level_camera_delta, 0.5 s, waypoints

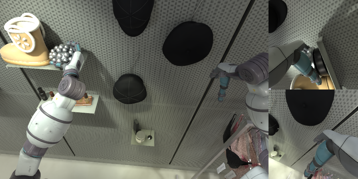R 397 595 549, 1 100 2, 8 -2 100, 119, tips 21 -14 152, 30 130 154, 6 130 155. L -341 550 708, -78 6 62, -59 26 -76, 108, tips 21 7 154, 31 -128 154, 6 -114 155. Camera 2473, 2 75 66, 100 -2 0

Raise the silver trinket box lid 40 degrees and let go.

R500501500t500500500 L502488506482500506483t501475504i498519504m500501500
